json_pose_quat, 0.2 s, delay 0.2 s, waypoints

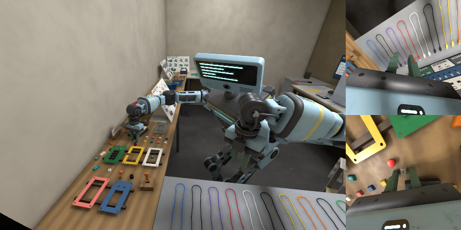R 711 -219 16, 10 11 -99, 73 -68 0, 29. L 434 383 252, -1 0 -100, -34 94 0, 26. Base. Camera 790 670 645, -33 -82 -46, -93 38 -1
{"right": {"position": [0.711, -0.219, 0.016], "rotation": [0.031, -0.914, -0.398, -0.068], "gripper": 0.029}, "left": {"position": [0.434, 0.383, 0.252], "rotation": [0.007, 0.175, -0.985, -0.001], "gripper": 0.026}, "base": [0.000, 0.000, 0.000]}

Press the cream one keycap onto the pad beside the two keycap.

{"right": {"position": [0.711, -0.218, 0.011], "rotation": [0.030, -0.914, -0.398, -0.069], "gripper": 0.000}, "left": {"position": [0.433, 0.382, 0.252]}}
